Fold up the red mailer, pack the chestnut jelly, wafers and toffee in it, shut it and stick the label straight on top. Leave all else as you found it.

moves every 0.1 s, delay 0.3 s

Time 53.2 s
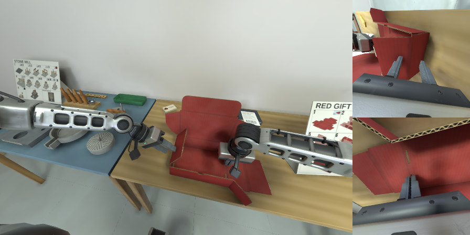C541 R554621313507599516402503522003e608552264 L495608320571571499433568530045e394538298

L506510500505496522505e529488522
R499502499 L504517501506494527500
L503522502508493530500
L503521503508493529500
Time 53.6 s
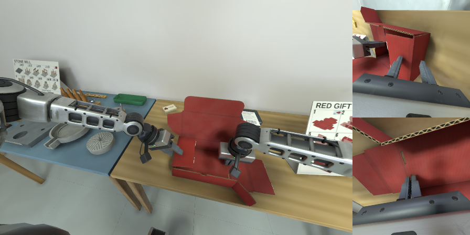C541 R554621313508598516403504522004e608552264 L500610319560580502423556531047e402536304

L500518503507494526500
R500504499502500498500 L496514506512493525500
R500506498504500499500 L493510510518492524495e556496509
R501508498506499499500 L493505513519493519500
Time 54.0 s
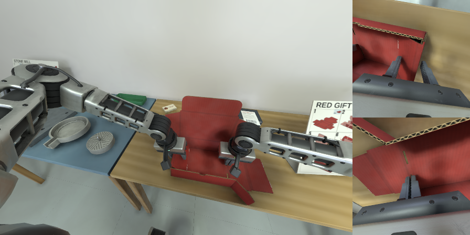C541 R554621313507599515402503522003e608552264 L502618319518597517404513526051e427533316

R501509498505499499500 L493502514516495513496
R501509498504500499500 L494501511511497505500
R501509497 L496500508506500499460
L496501506502502495490
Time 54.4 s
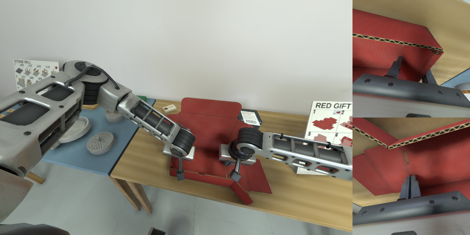C541 R554622314506597523402501521003e609553262 L499621323490592539403483516042e444533319

L495501505500503494490
L495501504498503494490
L496501503498503494490
L496501502499501497490
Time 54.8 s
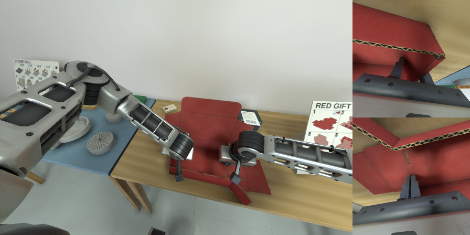C541 R554622314506596526402500521003e610553261 L499621326495589546402486517036e445533319

L496501501500500501490
L496501501500499502490
L496502501500499503490
L496502501500499503490
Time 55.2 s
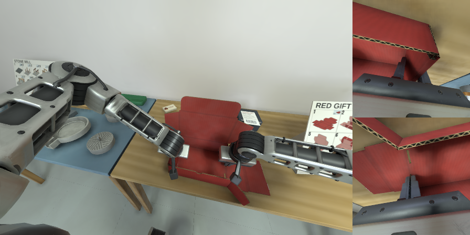C541 R554622314506596526402500521003e610553261 L499621326505590544402496521027e437533318

L497502501500499503490
L497502501500499504490
hold
hold
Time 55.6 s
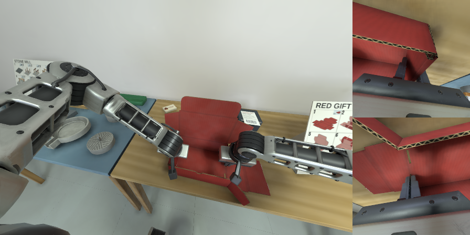C541 R554622314506596526402500521003e610554261 L499620326507589544402497522023e436533318

hold
hold
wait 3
L497502501499498504518
hold
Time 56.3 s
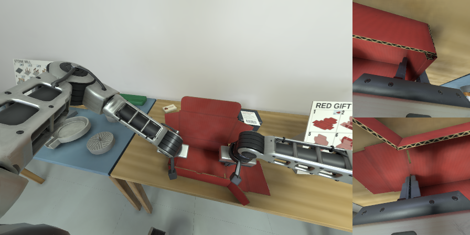C541 R554622314506596526402500521003e610554261 L499620327507589544402497522022e436533318

hold
L501500500500500501500
L501501499500498505500
L501503497500495514500e534499502
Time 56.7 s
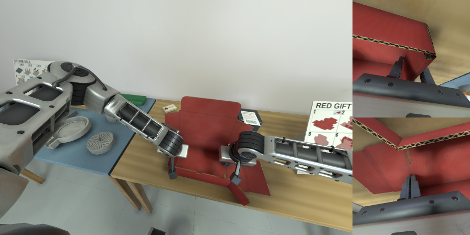C541 R554622313506596526402500521003e610553261 L498621327504590544402494520040e437533318

Re499501501 L500503498501495514500
L499500502502498505500
L498499504502501497490
L498500503500503494490
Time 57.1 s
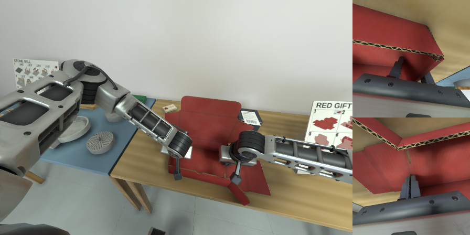C541 R554621314506596526402500521003e610553261 L498621326491589544403482516041e444532319

L499500502498504492465
L498500503498504492500
L498500502499503495500
hold
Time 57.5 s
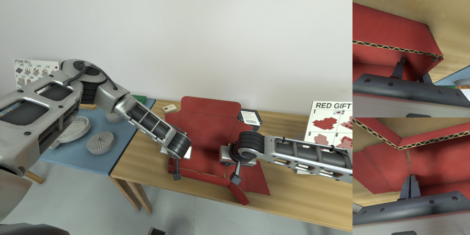C541 R554622314506596527402500521003e610553261 L497621327498589545402489519024e441532318

hold
hold
L500505506508498501497
Re498502501 L502508509514498499500e509518501
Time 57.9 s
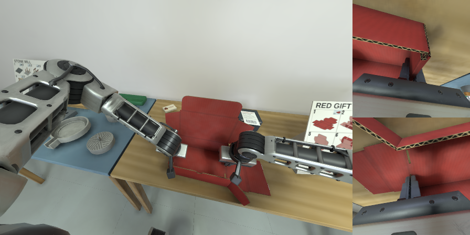C541 R554622314506596527402500521003e610553261 L497620327507590543403496523010e435532318

L503511508511499499497e506523500
L502515505505499500500e503519500
L501514503e505513500
L501513502501498502506e508512500
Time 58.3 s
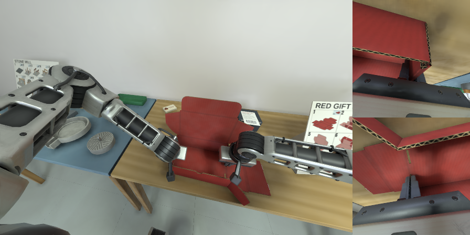C540 R554622314506596527402500522003e610553262 L498622329510584554403497523012e435537318

hold
L501512502502498502513
L501513503
L501514503
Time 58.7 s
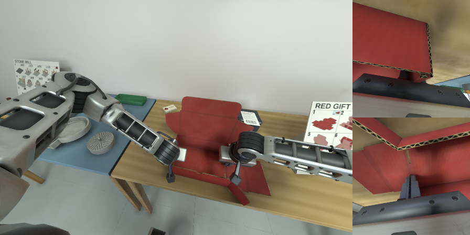C540 R554622314506596527402500522003e610553262 L498623329511584554403497523011e434539318

hold
hold
hold
R494505501502502499500 L501513503503498501476
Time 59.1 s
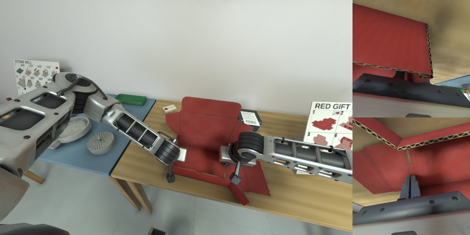C540 R554622314506596527402500522003e610553262 L498624329510584553403497523024e435539318

R486501504505504499522
R475498512506502499500
R471494520506500499500
R477494524505500499500
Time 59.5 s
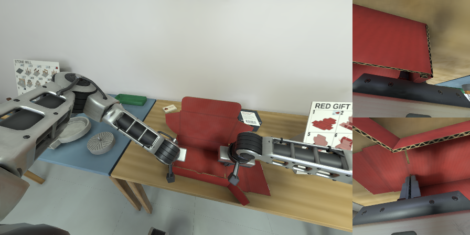C540 R551622314508595529403500525020e608554263 L498624329510585552403497523011e434539318

R485495524505500499500
R492497522504500499500
R496499519503499500500
R499500513
